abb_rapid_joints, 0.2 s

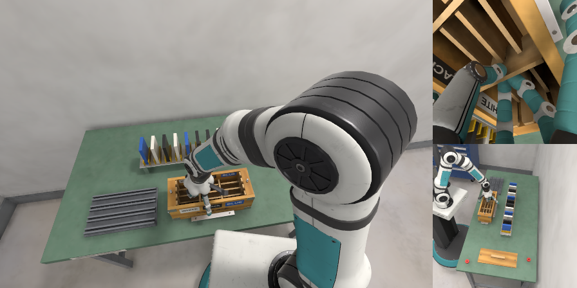R joints -48 15 133 0 24 -58, 331 303 108, 8 9 -99, -28 96 7, 2, tips 0 -10 147, 90 -29 145, 7 7 147, -5 6 149, -100 -32 140. Torso joints 667. Base. Camera 16 197 826, 61 7 -79, 12 -99 0
MoveAbsJ [-48.1,15.4,133.5,0.0,23.8,-57.9], vmax, fine, tool0;
g_MoveTo 2.3;
Set_thumb [0.0,-10.0,146.9];
Set_index [89.8,-29.1,144.6];
Set_middle [6.8,6.9,147.0];
Set_ring [-4.9,6.0,149.3];
Set_little [-99.6,-32.4,140.2];
Set_torso [666.9];
Set_base [0.0,0.0,0.0];

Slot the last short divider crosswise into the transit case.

MoveAbsJ [-48.0,17.2,133.7,0.0,21.6,-58.0], vmax, fine, tool0;
g_MoveTo 0.0;
Set_thumb [1.0,5.2,137.8];
Set_index [89.5,-29.0,144.7];
Set_middle [0.6,0.0,141.9];
Set_ring [8.1,-14.9,133.4];
Set_little [-100.3,-32.5,140.0];
Set_base [-0.2,0.2,0.0];
